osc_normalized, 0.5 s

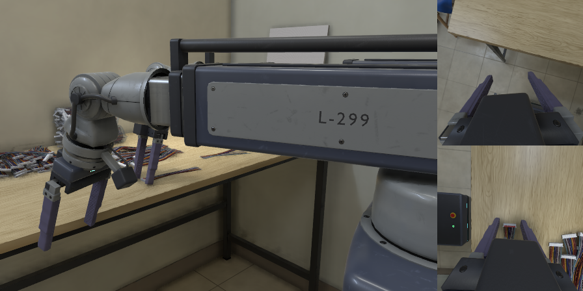R 690 105 754, 1 27 -96, 100 -2 0, 47. L 528 345 763, 35 13 -93, 34 -94 0, 80. Camera -26 539 1040, 70 -67 -25, -69 -72 0

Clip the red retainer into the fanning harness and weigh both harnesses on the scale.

[0.001, 0.003, 0.000, 0.000, 0.000, 0.000, 1.00, 0.000, 0.000, 0.000, 0.000, 0.000, 0.000, -1.00]
